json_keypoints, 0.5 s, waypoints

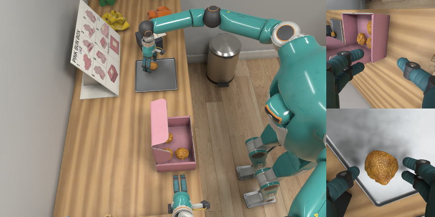R 594 -448 31, 0 0 -100, 52 86 0, 65, tips 0 -41 145, 12 41 147, -12 40 146. L 573 244 159, -7 -71 -71, 6 70 -71, 50, tips 0 34 146, 12 -33 147, -12 -33 147. Base. Camera 622 530 1115, -4 -54 -84, -99 15 -5
{"right": {"points": [594.8, -448.0, 151.0, 572.5, -484.3, 31.1, 616.1, -411.7, 30.9], "thumb": [0.0, -41.1, 145.2], "index": [11.5, 40.9, 146.5], "middle": [-11.5, 40.4, 146.3]}, "left": {"points": [581.8, 328.7, 244.0, 575.7, 268.6, 134.6, 571.2, 219.4, 184.2], "thumb": [0.0, 34.1, 145.7], "index": [11.5, -32.8, 146.6], "middle": [-11.5, -33.0, 146.9]}, "base": [0.0, 0.0, 0.000]}

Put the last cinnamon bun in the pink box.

{"right": {"points": [594.6, -447.8, 151.0, 578.6, -474.1, 31.1, 609.9, -421.9, 31.0], "thumb": [0.0, -28.9, 145.4], "index": [11.5, 28.6, 146.7], "middle": [-11.5, 28.5, 146.5]}, "left": {"points": [582.0, 328.6, 243.9, 575.9, 268.6, 134.3, 571.4, 219.2, 184.2], "thumb": [0.0, 34.2, 145.6], "index": [11.5, -33.4, 146.5], "middle": [-11.5, -33.1, 146.8]}, "base": [-0.1, 0.1, 0.000]}
